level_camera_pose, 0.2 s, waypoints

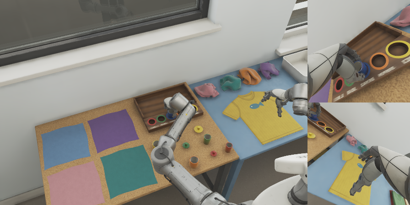R 611 1132 1016, 0 100 0, -38 0 93, 104, tips 9 -10 133, 25 112 135, 7 113 135, -11 113 131. L 88 1279 1116, 0 100 0, 38 0 -93, 37, tips 14 -23 134, 26 -76 135, 6 -77 135, -11 -47 60. Base. Camera 1338, -1 73 68, 100 2 0
R653783504500600500462500593104t500500500i500500500m500500500r500500500 L522820529500600500538500407037t500500500i500500500m500500500r500500500 B500500500

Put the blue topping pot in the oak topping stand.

L522821529500600500538500407022t500487498i499505499m500506498
